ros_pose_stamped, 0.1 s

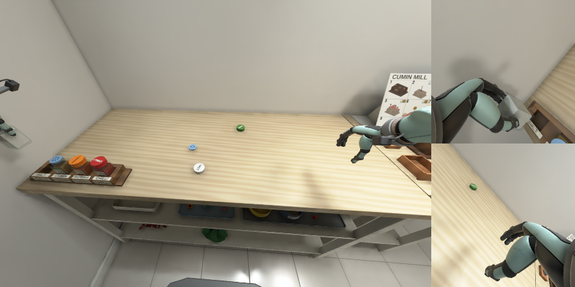R 490 -373 176, 0 0 -100, 100 -1 0, 56, tips 13 5 104, 18 73 105, 3 73 105. L 468 691 223, 1 -2 -100, -10 -100 1, 38, tips 13 -12 105, 18 -63 105, 3 -63 105. Base. Camera 158 7 494, 73 5 -68, 6 -100 -1
right_pose: {position: {x: 0.4898, y: -0.3729, z: 0.1758}, orientation: {x: -0.710, y: -0.704, z: -0.002, w: 0.000}}
right_gripper: {position: 0.0556}
right_thumb: {thumb_x: 0.0126, thumb_y: 0.0050, thumb_z: 0.1043}
right_index: {index_x: 0.0180, index_y: 0.0731, index_z: 0.1055}
right_middle: {middle_x: 0.0033, middle_y: 0.0734, middle_z: 0.1054}
left_pose: {position: {x: 0.4683, y: 0.6909, z: 0.2226}, orientation: {x: 0.999, y: -0.049, z: 0.006, w: 0.007}}
left_gripper: {position: 0.0377}
left_thumb: {thumb_x: 0.0133, thumb_y: -0.0125, thumb_z: 0.1045}
left_index: {index_x: 0.0176, index_y: -0.0626, index_z: 0.1053}
left_middle: {middle_x: 0.0032, middle_y: -0.0628, middle_z: 0.1052}
base: {forward: 0.0000, left: 0.0000, turn_left: 0.000}

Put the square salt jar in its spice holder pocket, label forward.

right_pose: {position: {x: 0.4899, y: -0.3730, z: 0.1757}, orientation: {x: -0.710, y: -0.704, z: -0.002, w: 0.000}}
right_gripper: {position: 0.0555}
right_thumb: {thumb_x: 0.0128, thumb_y: 0.0051, thumb_z: 0.1043}
right_index: {index_x: 0.0180, index_y: 0.0729, index_z: 0.1055}
right_middle: {middle_x: 0.0033, middle_y: 0.0732, middle_z: 0.1054}
left_pose: {position: {x: 0.4701, y: 0.7039, z: 0.1727}, orientation: {x: 1.000, y: -0.006, z: 0.001, w: -0.001}}
left_gripper: {position: 0.0232}
left_thumb: {thumb_x: 0.0159, thumb_y: -0.0462, thumb_z: 0.0936}
left_index: {index_x: 0.0170, index_y: -0.0408, index_z: 0.0990}
left_middle: {middle_x: 0.0037, middle_y: -0.0490, middle_z: 0.1004}
base: {forward: 0.0000, left: -0.0001, turn_left: -0.001}
